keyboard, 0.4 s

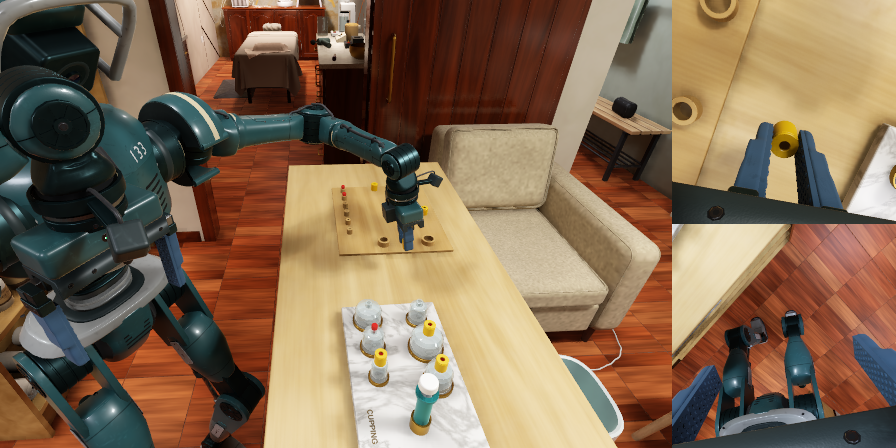R -215 306 286, 0 100 0, -48 0 -88, 110. L 165 543 718, 17 99 4, 22 0 -97, 20. Base. Camera 637, 0 57 82, 100 0 0

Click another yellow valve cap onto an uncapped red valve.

L> a35 r20 s85 i1 e2 l5 x10
